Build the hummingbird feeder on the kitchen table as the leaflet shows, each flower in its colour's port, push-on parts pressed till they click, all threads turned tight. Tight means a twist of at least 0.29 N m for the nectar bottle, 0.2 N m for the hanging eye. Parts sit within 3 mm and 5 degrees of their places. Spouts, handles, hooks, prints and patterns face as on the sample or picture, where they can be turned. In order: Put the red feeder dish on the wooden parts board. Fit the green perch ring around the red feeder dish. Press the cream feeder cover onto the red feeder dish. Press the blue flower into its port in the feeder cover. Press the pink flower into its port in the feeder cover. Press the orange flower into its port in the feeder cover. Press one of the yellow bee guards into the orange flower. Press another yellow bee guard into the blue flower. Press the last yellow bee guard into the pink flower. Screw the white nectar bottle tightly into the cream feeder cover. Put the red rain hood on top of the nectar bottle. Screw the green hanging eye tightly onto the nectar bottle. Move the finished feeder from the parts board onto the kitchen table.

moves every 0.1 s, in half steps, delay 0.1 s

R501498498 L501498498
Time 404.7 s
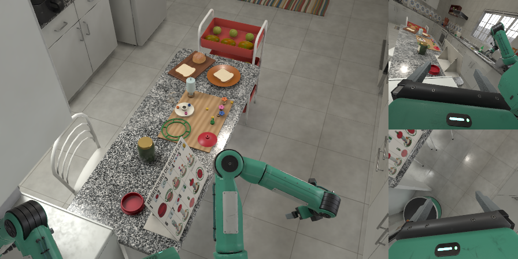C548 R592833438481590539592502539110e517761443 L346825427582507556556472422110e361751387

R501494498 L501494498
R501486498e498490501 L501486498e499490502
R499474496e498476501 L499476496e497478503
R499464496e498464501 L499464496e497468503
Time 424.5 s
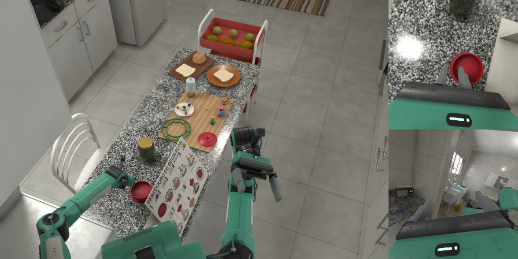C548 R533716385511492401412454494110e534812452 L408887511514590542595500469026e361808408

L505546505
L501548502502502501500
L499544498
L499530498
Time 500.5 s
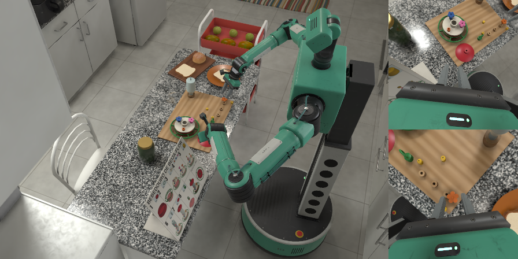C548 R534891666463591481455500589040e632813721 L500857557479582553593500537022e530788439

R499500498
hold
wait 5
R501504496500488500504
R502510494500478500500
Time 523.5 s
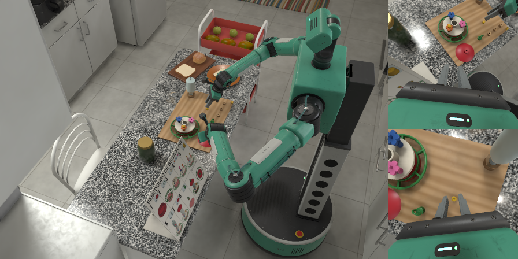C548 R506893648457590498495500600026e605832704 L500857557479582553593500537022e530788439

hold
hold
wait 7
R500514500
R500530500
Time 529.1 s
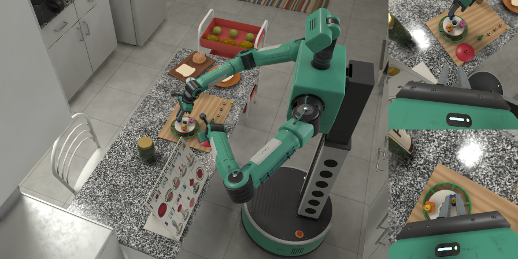C548 R465885616459590488472500596013e566830674 L500857557479582553593500537022e530788439

R502504501
R502508501
R504514501
R504518501
R504524501
R504528501
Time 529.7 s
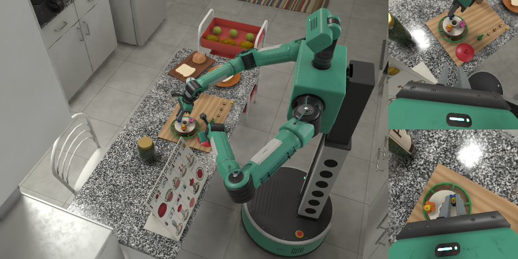C548 R465885615458590488472500596013e566830674 L500857556479582553593500537022e530788439

R504528501
R504528501
hold
hold
R504512501
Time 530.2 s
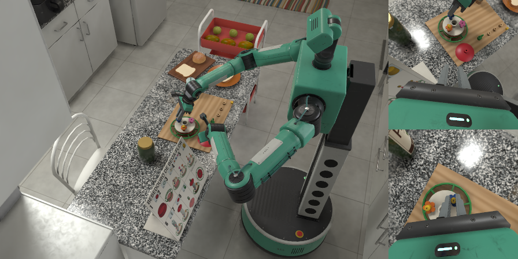C548 R465885615458590488472500596013e566830673 L500857556479582553593500537022e530788439

R504498501
R504496501
hold
hold
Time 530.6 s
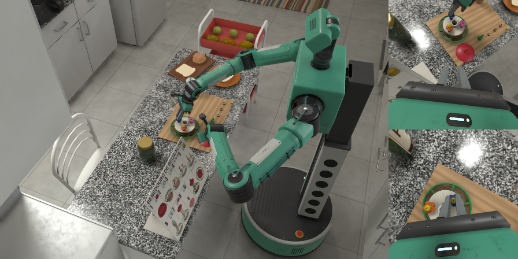C548 R465885615459591488472500596013e566830674 L500857557479582553593500537022e530788439

R504496501
hold
hold
R502496501499500502512
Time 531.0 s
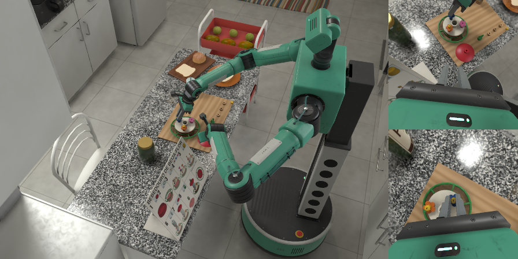C548 R465885616459591488472500596013e566830674 L500857557479582553593500537022e530788439

hold
hold
R503500503
R505488504
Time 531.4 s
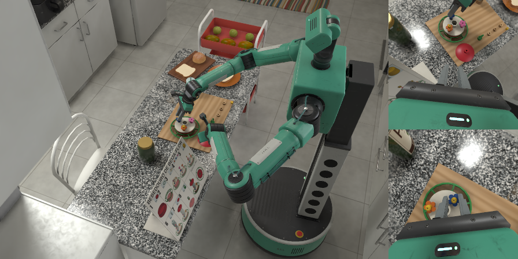C548 R465885615458590488472500596025e566830674 L500857557479582553593500537022e530788439

R507468504
R525464515
R560482533501502498500
R590500551
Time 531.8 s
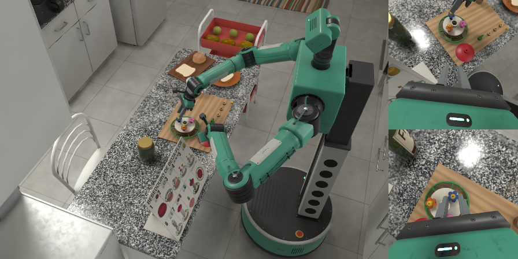C548 R471880619459590489473500596025e570829680 L500857556479582553593500537022e530788439

R606510562
R613514566
R615516564499500498500
R613516564
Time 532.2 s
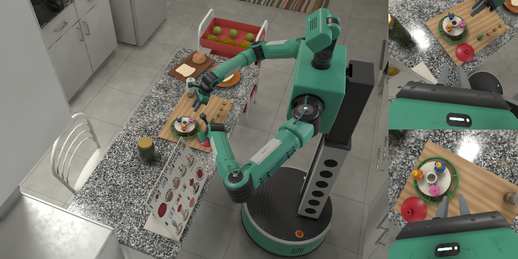C548 R494883632459591489473500596025e589830697 L500857557479582553593500537022e530788439

R613516564501500498500
R615516564501500498500
R615514564
R613514564501500498500
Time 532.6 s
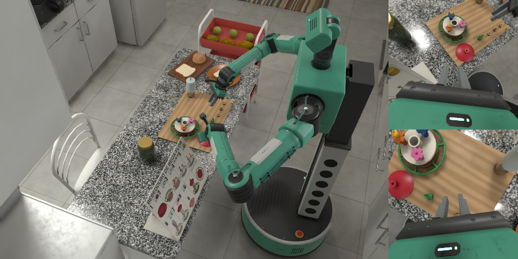C548 R515886644460591489474500596025e606828708 L500857557479582553593500537022e530788439

R613516564
R606516560501500498500
R594512552
R569516537501500498500
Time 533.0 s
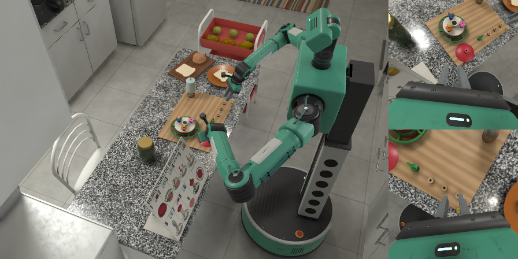C548 R540889659461591489474500596025e633816720 L500857557479582553593500537022e530788439

R540526521e525482507
R517526507
hold
R501502498
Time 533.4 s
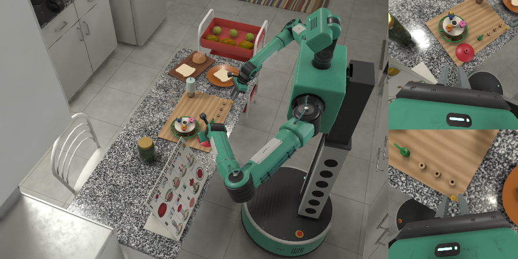C548 R545894662461592490474500597025e637814720 L500857557479582553593500537022e530788439

hold
hold
R502498501
hold
hold
hold
hold
hold
hold
R501498498
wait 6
R500514494
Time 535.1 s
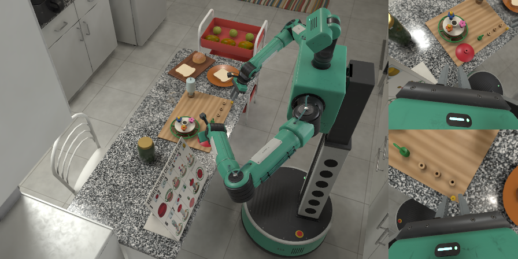C548 R545894662461592490474500597025e637814720 L500857557479582553593500537022e530788439

R498530491500498500500
R498536493
R501530498
R502518499
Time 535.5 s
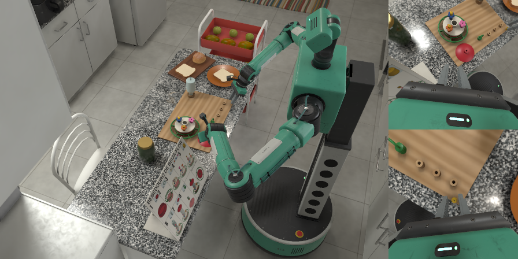C548 R544900661462592489473500596025e636818719 L500857557479582553593500537022e530788439

hold
hold
hold
R500498500500500500485
hold
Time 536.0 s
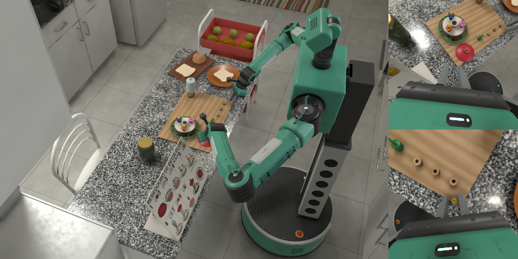C548 R544901660462592489473500596021e636818718 L500857557479582553593500537022e530788439

R502498501
hold
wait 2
R501488498
R497470495
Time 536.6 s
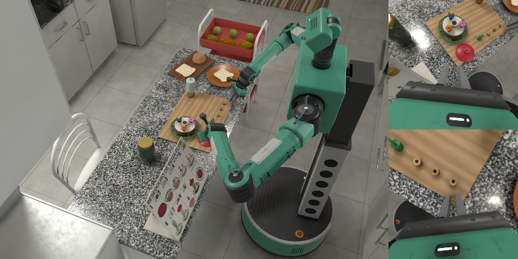C548 R544901660462592489473500596014e636818719 L500857557479582553593500537022e530788439

R482462483
R460468464
R436472445500498500500e429534479
R420472435
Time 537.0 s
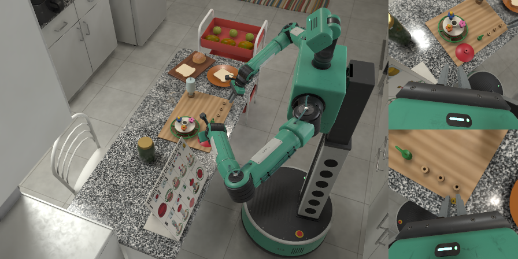C548 R538894655462592489473500596014e628821717 L500857557479582553593500537022e530788439

R414472429
R414472427
R414470427
R414470427
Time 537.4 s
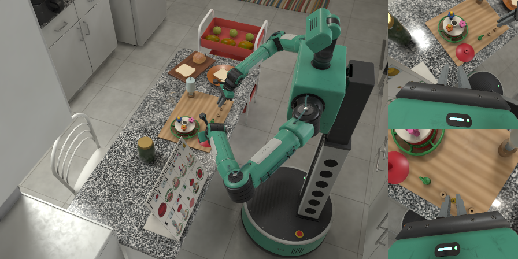C548 R519889640462592489472500596014e607830707 L500857557479582553593500537022e530788439

R414472427500498500500e400514442
R414472427
R421472433
R433476442
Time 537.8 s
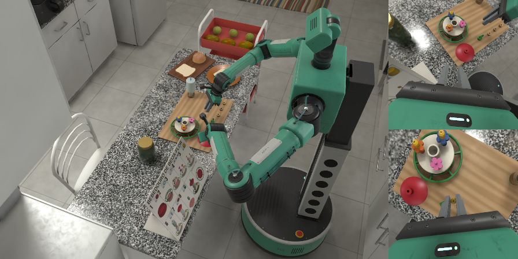C548 R501883625463592488471500596014e587832694 L500857557479582553593500537022e530788439

R449484457
R466494472
R483500485
R495500495
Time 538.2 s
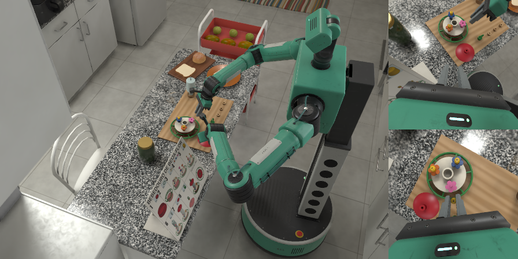C548 R491881616463592489471500596014e579832687 L500857557479582553593500537022e530788439

hold
hold
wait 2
R503498503
hold
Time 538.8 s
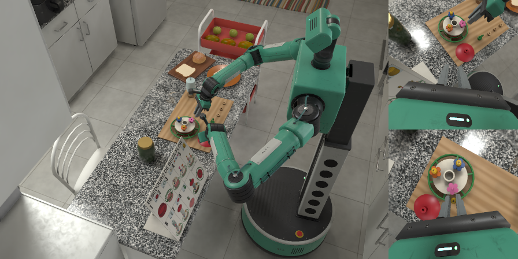C548 R490881616462592488471500596014e579833687 L500857557479582553593500537022e530788439

R503498503
hold
hold
hold
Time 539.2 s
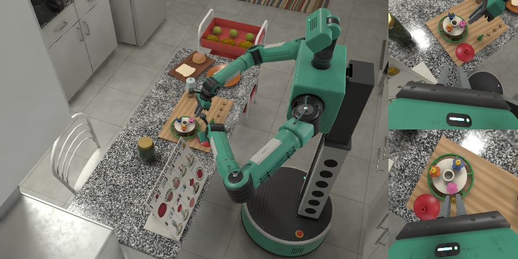C548 R490881616462592488471500596014e579833687 L500857557479582553593500537022e530788439

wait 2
R487500494500500500490
R472504490
R466504489
R468504489
R481504493
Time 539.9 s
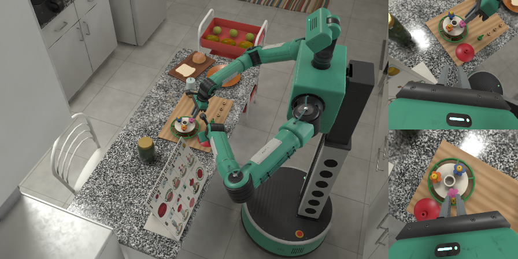C548 R485882614463592488471500596014e576832683 L500857557479582553593500537022e530788439

R496506499
R503508503
R503508503
R502506501
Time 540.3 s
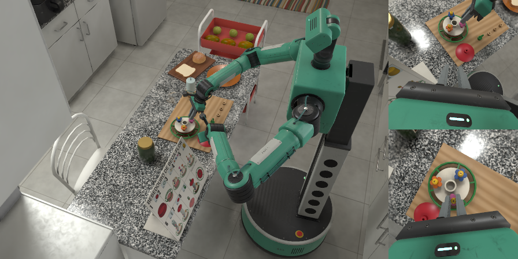C548 R483884614462592488471500596014e574833681 L500857557479582553593500537022e530788439

R502506501
hold
hold
hold
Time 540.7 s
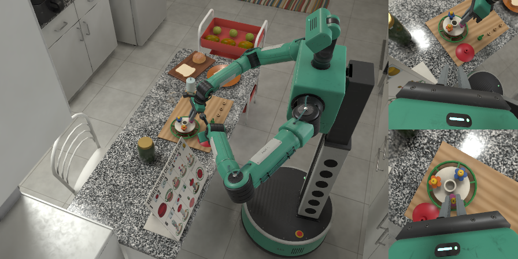C548 R483885613462592489471500596014e574833681 L500857557479582553593500537022e530788439

R502504501
R502508501
R504514501
R504518501
R504524501
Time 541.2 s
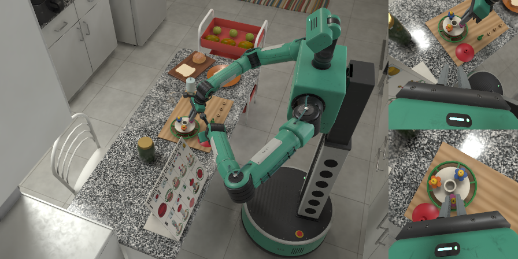C548 R483885613461592488471500596014e575834681 L500857557479582553593500537022e530788439

R504526501
R504528501
hold
hold
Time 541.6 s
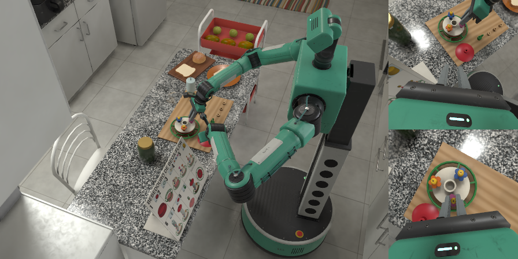C548 R483886613461591488471500596014e575834681 L500857557479582553593500537022e530788439

R504512501
R504500501
R504496501
R504496501500500500500
hold
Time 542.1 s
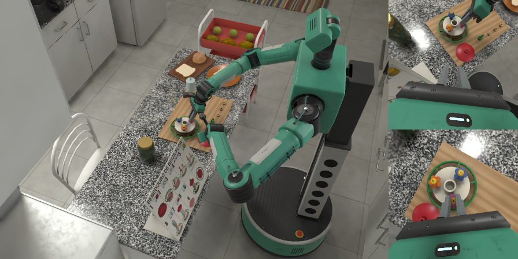C548 R482885613462592488471500596014e574834681 L500857557479582553593500537022e530788439

hold
hold
hold
R502498501500500500530 L498510516504498501478
